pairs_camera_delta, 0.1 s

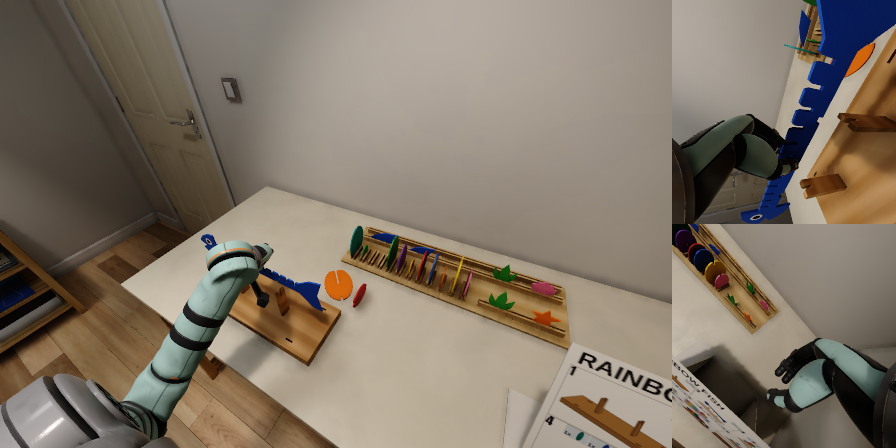R 551 78 255, -20 96 20, 46 -9 88, 18, tips 13 24 104, 18 55 105, 3 55 105. L -196 106 643, -41 50 76, -43 63 -65, 2, tips 13 -33 104, 17 -46 105, 3 -48 105. Base. Head 30 33. Camera 1403, -5 -78 -62

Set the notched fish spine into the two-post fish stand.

R: position x=+0 y=+0 z=+0 grip=-1 thumb thumb_x=+0 thumb_y=+0 thumb_z=+0 index index_x=+0 index_y=+0 index_z=+0 middle middle_x=+0 middle_y=+0 middle_z=+0 | L: position x=-1 y=+11 z=+9 rotation rx=-0.1 ry=+0.0 rz=+0.1 grip=-2 thumb thumb_x=+0 thumb_y=-3 thumb_z=-1 index index_x=+0 index_y=+2 index_z=-1 middle middle_x=+0 middle_y=+0 middle_z=+0 | base forward=+0 left=+0 turn_left=+0.0
